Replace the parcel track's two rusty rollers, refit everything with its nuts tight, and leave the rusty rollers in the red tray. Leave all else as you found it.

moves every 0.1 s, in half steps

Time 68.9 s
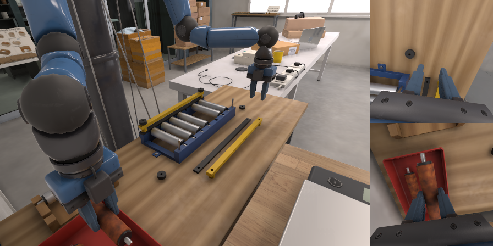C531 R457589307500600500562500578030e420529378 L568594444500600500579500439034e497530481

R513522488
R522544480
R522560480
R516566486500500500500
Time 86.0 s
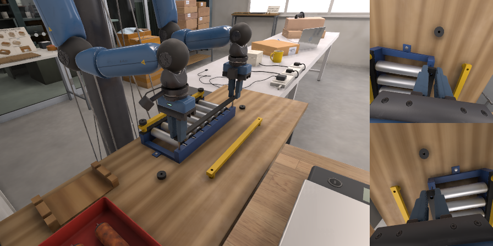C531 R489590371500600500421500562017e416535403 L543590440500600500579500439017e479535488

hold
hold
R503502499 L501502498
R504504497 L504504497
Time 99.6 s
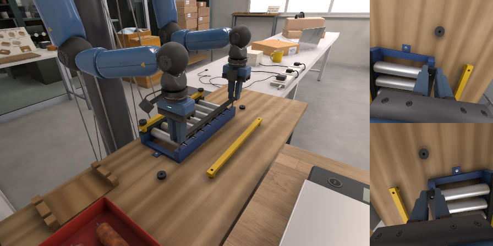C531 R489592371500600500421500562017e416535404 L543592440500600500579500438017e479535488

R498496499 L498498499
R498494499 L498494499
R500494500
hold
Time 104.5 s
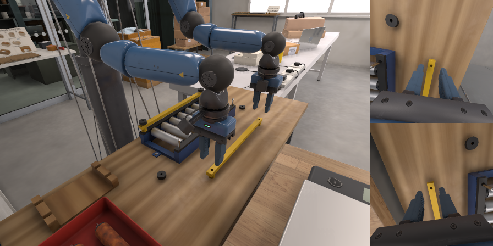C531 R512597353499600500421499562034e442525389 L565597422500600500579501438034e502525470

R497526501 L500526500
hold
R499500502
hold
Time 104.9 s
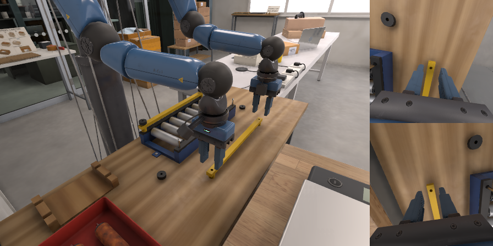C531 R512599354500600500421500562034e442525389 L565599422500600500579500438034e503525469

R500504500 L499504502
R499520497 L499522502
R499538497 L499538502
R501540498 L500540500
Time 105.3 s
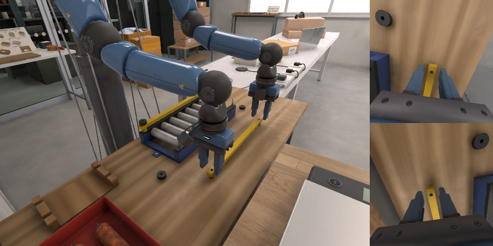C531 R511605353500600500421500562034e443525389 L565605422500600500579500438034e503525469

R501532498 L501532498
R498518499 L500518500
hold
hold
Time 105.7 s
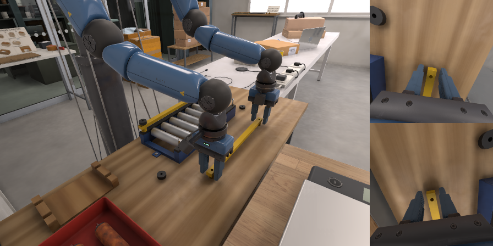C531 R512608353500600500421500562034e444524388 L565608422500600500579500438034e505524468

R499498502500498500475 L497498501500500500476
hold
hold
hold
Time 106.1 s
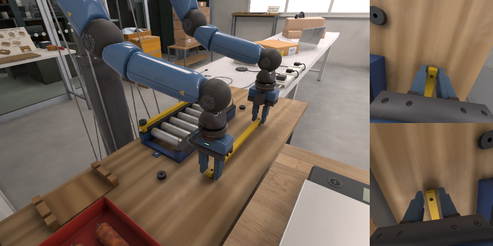C531 R512608353500600500421500561032e444524388 L565608422500600500579500438018e505524468

hold
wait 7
R500498500
hold
hold
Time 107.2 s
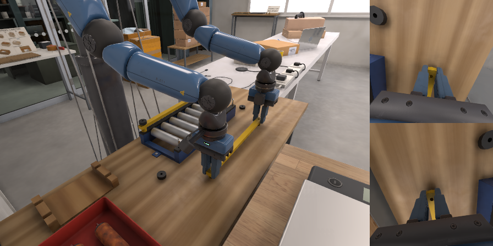C531 R512608353500600500421500561018e444524388 L565608422500600500579500438018e505524468

R500468500 L500468500
R500436500 L500436500
R497414501 L499414502
R493406505 L493406505
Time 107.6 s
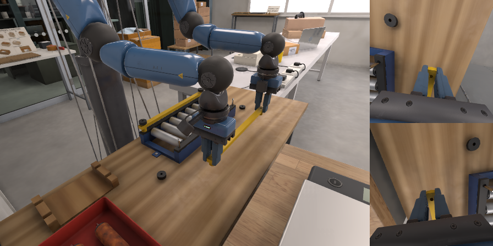C531 R512593353500600500421500561018e441526390 L565593422500600500579500438018e502526470

R471414521 L473414522
R448434541 L451434540
R436464551 L436464551
R433488553 L433488551
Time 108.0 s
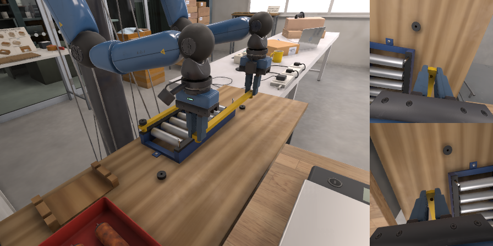C531 R501581362500600500421500561018e431531396 L554582431500600500579500438018e492531477

R437498549 L440498548
R448502541500500500500 L448504541
R460516531 L459518533
R470528523 L472528524
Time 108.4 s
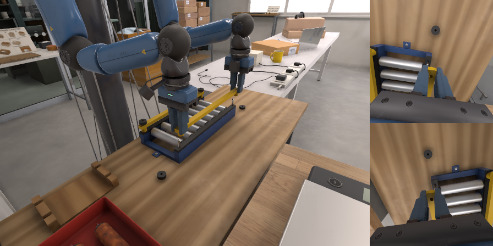C531 R490584370500600500421500561018e418534402 L543584439500600500579500438018e481535486

R485520512 L486520513
L495508504
hold
hold
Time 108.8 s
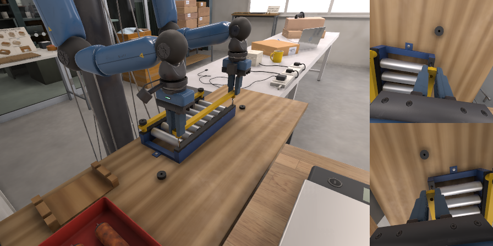C531 R489585371500600500421500561018e416535404 L542586440500600500579500438018e479535488

R500500500
hold
R500502500 L500502500
R500506500 L500506500
R500508500 L500510500
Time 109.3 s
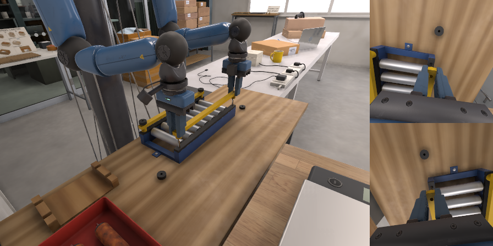C531 R489587371500600500421500561018e416535404 L542587440500600500579500438018e479535488

R500510500 L500510500
R500510500 L500510500
R498510499 L500510500
R498510499 L499510502
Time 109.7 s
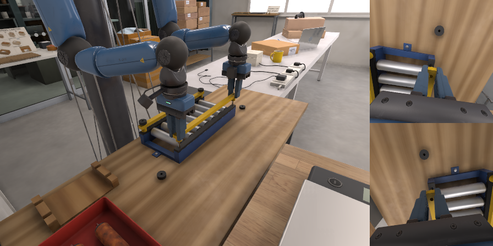C531 R489589371500600500421500561018e416535404 L542589440500600500579500438018e479535488

R499510502 L499510502
R500510500 L499510502
R500510500 L500510500
R500510500 L500512500
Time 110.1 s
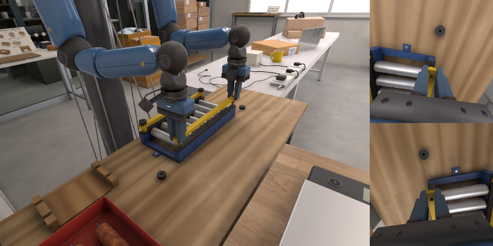C531 R489592371500600500421500561018e416535404 L542592440500600500579500438018e478535488

R500510500 L500512500
R500510500 L500510500
R500510500 L500510500
R500510500 L500510500
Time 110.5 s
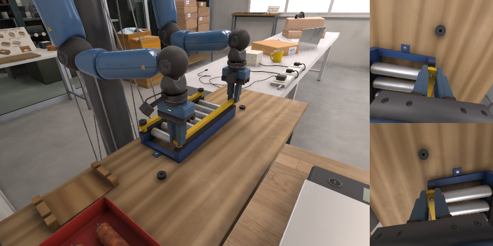C531 R489594371500600500421500561018e416535404 L542594440500600500579500438018e478535488

R499510502500500500516 L499508502500500500516
L500504500
L500502500
hold
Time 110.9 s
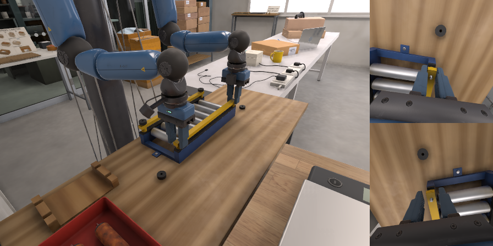C531 R489595371500600500421500561034e416535404 L542595440500600500579500438027e478535488

hold
hold
hold
hold
R491500487 L519498525
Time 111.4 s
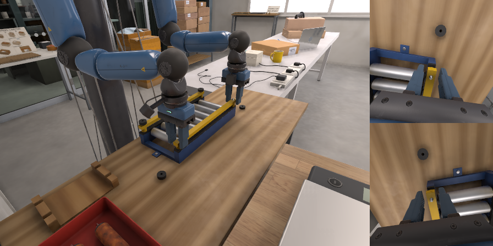C531 R488595371500600500421500561034e416535404 L543596440500600500579500438034e478535488

R480500474 L538498549500496500500
R470498462 L543500553500474500500
R465498455500496500500 L539504547501446498500
R470504458500472500500 L528508530501420498500
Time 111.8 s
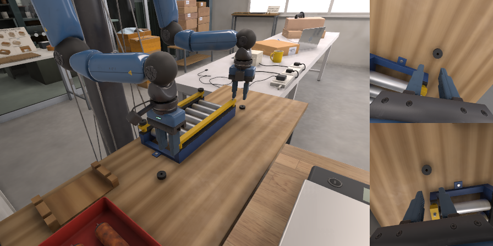C531 R482595362500600500419500558034e413535403 L552596451500600500593500463034e480535489

R477510466500444500500 L515510514500402500500
R483514476500426500500 L511510510502396501500
R488514483500416500500 L511510510502394501500
R493514487500414500500 L509512509500398500500
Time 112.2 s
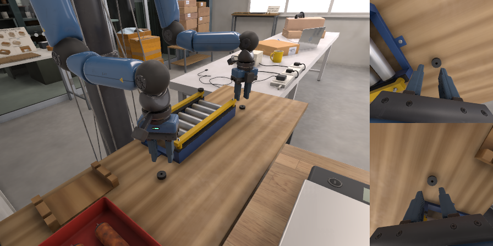C531 R478598357500600501400500504034e413535403 L554599453500600500591500541034e483534488

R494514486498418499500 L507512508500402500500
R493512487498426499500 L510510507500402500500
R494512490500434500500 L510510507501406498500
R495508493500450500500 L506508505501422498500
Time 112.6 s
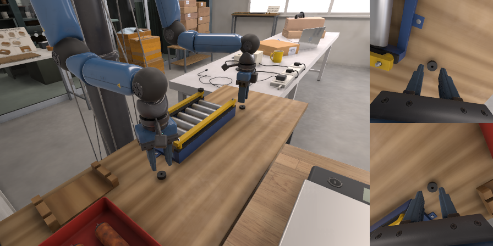C531 R477601354500600500412500452034e413535402 L556601455500600500542500591034e484534488

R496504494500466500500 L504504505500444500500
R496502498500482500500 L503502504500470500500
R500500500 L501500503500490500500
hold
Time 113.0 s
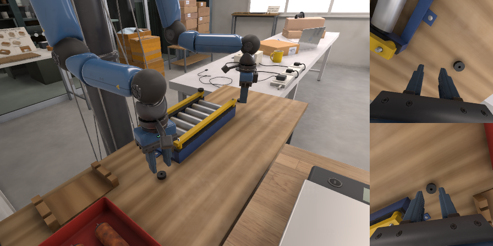C531 R477602354500600500418500442034e413535402 L557602456500600500523500597034e484534488

hold
L500500527
L502500553
L503500551
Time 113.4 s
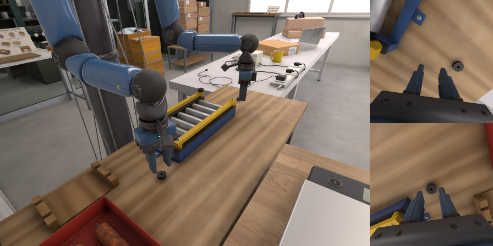C531 R477602354500600500418500443034e413535402 L557602463500600500523500597034e483535490

L502500539
L502500537
L501498534500500500500
L500498522
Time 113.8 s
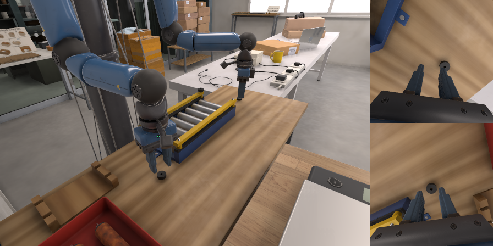C531 R477602354500600500418500443034e413535402 L557602470500600500523500597034e481535492

hold
hold
hold
L501500512
L502500523
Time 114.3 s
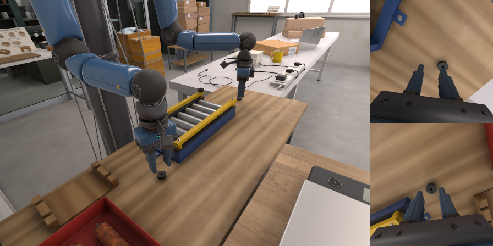C531 R477602354500600500418500443034e413535402 L558602472500600500523500597034e481535492

L500500527
L498500526
L499500524
L500500518
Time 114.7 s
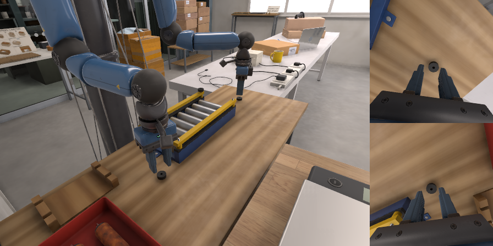C531 R477602354500600500418500443034e413535402 L557602478500600500523500597034e479535493

L500500509
hold
hold
R500520500 L503518499
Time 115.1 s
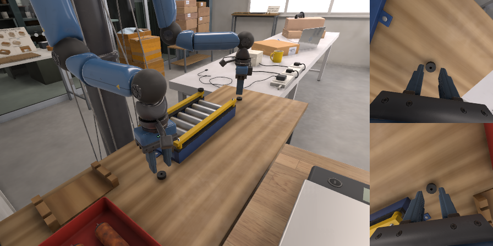C531 R477602354500600500418500443034e413535402 L557602479500600500523500597034e479535493

R501540498 L503538499
R501542498 L503540499
R501532498 L503532499
R501516498 L501518498
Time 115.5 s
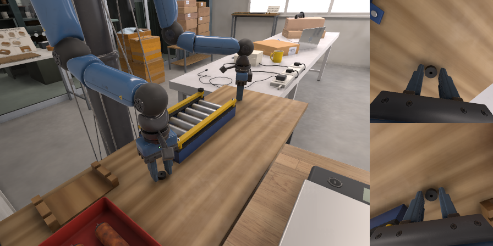C531 R477610354500600500418500443034e415535401 L558610479500600500523500597034e481535493

R500504500
hold
R499498502500500500481 L499498502500500500481
R500498500
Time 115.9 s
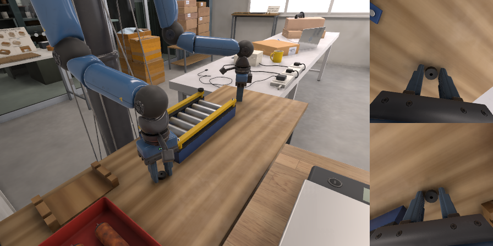C531 R477611354500600500418500443034e415535401 L558610478500600500523500597034e481535493

L500500500
hold
hold
R500500500
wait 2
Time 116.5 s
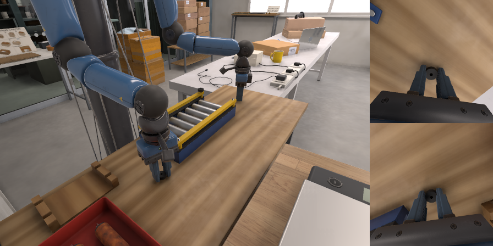C531 R477610354500600500418500443024e415535401 L558610478500600500523500597025e481535493

R500486500 L500480500500486500500
R500470500500498500500 L500458500500466500500
R500452500500494500500 L500440500500438500500
R499438502500490500500 L497430501500412500500
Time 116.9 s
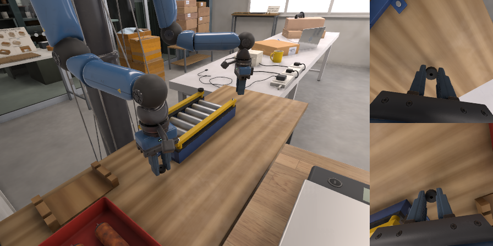C531 R477602353500600500420500440024e414535401 L558600478500600500488500599025e480535493

R499428502500488500500 L498424499500402500500
R500428504499488502500 L498426495500400500500
R513440518499486502500 L489448470499400502500
R525458535502486501500 L479474444499402502500
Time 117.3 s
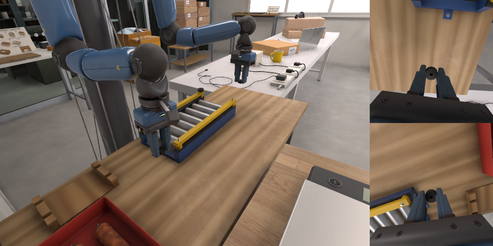C531 R479588357500600499426499432024e413535402 L556587474500600500422500563025e479535493

R528476541502484501500 L473488430500406500500
R530492542500484500500 L468496421500408500500
R527500543501484498500 L466500417500408500500
R526500542501486498500 L464500417498408499500
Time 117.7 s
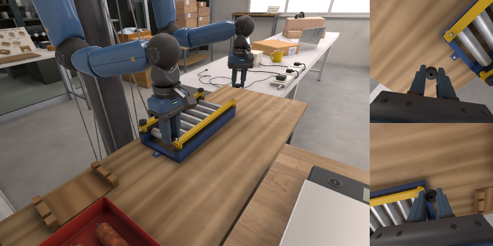C531 R485586366500600500435500424024e415535403 L549586456500600501400500498025e478535491

R525500540500488500500 L466500417498408499500
R520506531500490500500 L469500424497416501500
R512514520500492500500 L475502434497428501500
R507516508 L484512456500450500500
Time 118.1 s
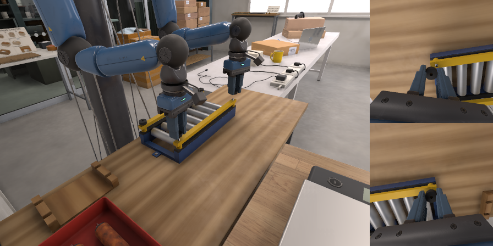C531 R489588372500600499441499419024e416535404 L543587441500600500418500443025e478535488

R502514501 L491520478500474500500
R500510500 L496520491498490499500
R500506500 L498514499
R499504502
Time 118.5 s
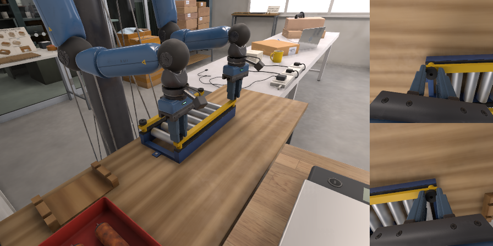C531 R489590372500600499441500420024e416535404 L542590439500600500423500437025e478535488

L501502503500500500500
hold
hold
R499502502502550501500 L501502503500550500500
R499502502503600499500 L501502503500600500500
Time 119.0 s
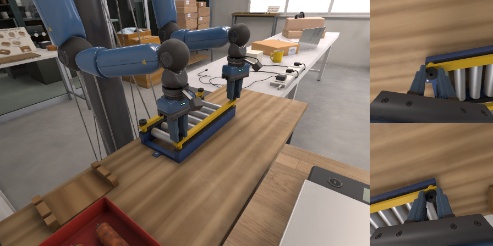C531 R489590372500600500422500437024e416535404 L542590439500600499409500459025e478535488

R499502502500616500500 L501502503500616500500
R499502502500618500500 L501502503500616500500
R499502502500618500500 L501502503500618500500
R499502502500618500500 L503502504500620500500
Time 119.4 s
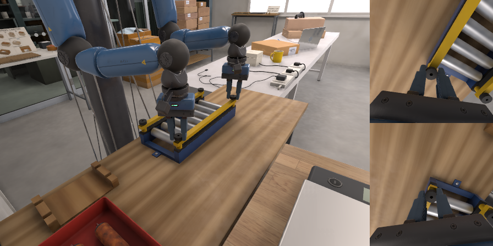C531 R489590372500600500402500521024e416535404 L542590439500600500410500544025e478535488

R499502502500618500500 L503502504500618500500
R501502503500618500500 L504502502501618498500
R501502503500620500500 L504502502501618498500
R501502503500618500500 L504502502500618500500
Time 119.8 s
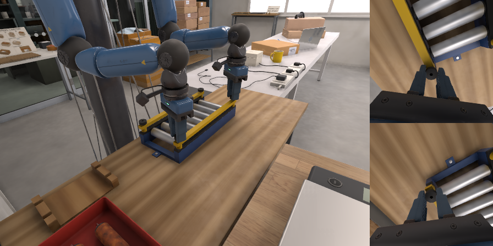C531 R489590372500600500456500590024e416535404 L541590439500600500478500598025e479535488

R501502503500618500500 L504502502500620500500
R501502503500618500500 L504502500500620500500
R502502501500618500500 L504502500500618500500
R502502501500618500500 L504502500498618499500
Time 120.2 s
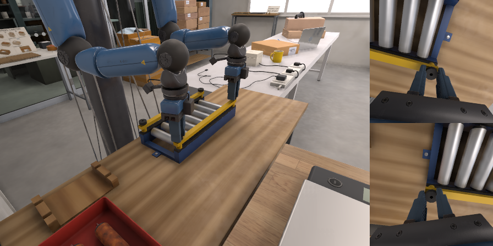C531 R489590372500600500542500591024e416535404 L541590439500600501563500578025e479535487

R502502501500620500500 L504502500498620499500
R502502501500620500500 L504502500500620500500
R502502501500618500500 L503502499500618500500
R500502500500616500500 L504502497498618499500
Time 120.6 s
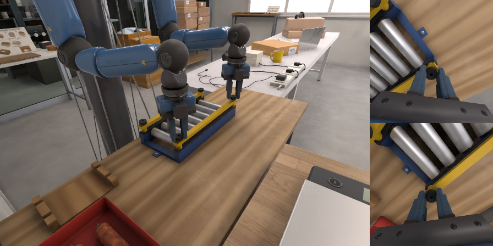C531 R489590372500600500597500523024e416535404 L542590439500600501600500500025e478535488

R500502500500618500500 L503502499500618500500
R500502500500618500500 L501502498500618500500
R500502500500618500500 L501502498500620500500
R500502500500616500500 L501502498499620502500
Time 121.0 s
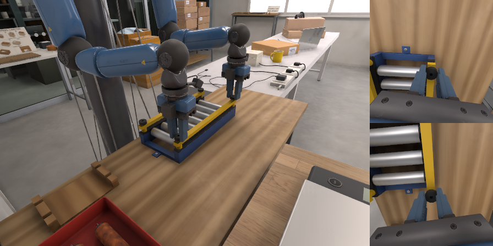C531 R489590372500600500579500438024e416535404 L542590439500600500562500422025e478535488

R500502500500616500500 L501502498499618502500
R500502500500618500500 L500502500500618500500
R500504500500618500500 L500502500500620500500
R497504501500608500510 L500504500500612500510
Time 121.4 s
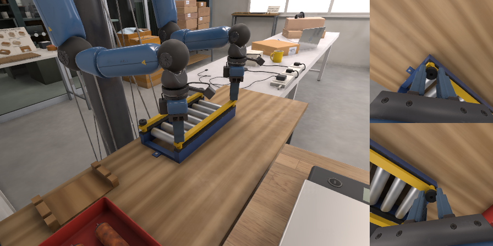C531 R490590372500600500502500400024e416535404 L542590439500600500478500402025e479535488

R497504501500568500500 L500502500500568500509
L499502502500524500500
hold
hold
